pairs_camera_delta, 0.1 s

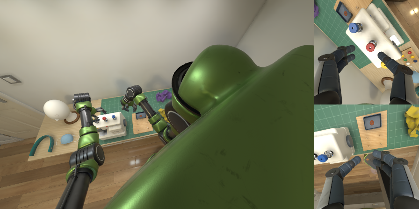R -213 44 843, 0 53 85, 99 -11 7, 27, tips 0 -22 145, 12 22 147, -12 22 146. L -440 91 819, 18 29 94, -58 80 -14, 53, tips 0 35 146, 12 -35 146, -12 -35 147. Base. Camera 1832, 0 -53 -85

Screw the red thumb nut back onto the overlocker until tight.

R: position x=+0 y=+0 z=+0 grip=+1 thumb thumb_x=+0 thumb_y=+0 thumb_z=+0 index index_x=+0 index_y=+0 index_z=+0 middle middle_x=+0 middle_y=+0 middle_z=+0 | L: position x=+0 y=-21 z=-37 rotation rx=+2.9 ry=+1.7 rz=-1.1 grip=+7 thumb thumb_x=+0 thumb_y=+4 thumb_z=+0 index index_x=+0 index_y=-4 index_z=+0 middle middle_x=+0 middle_y=-4 middle_z=+0 | base forward=+0 left=+0 turn_left=+0.0
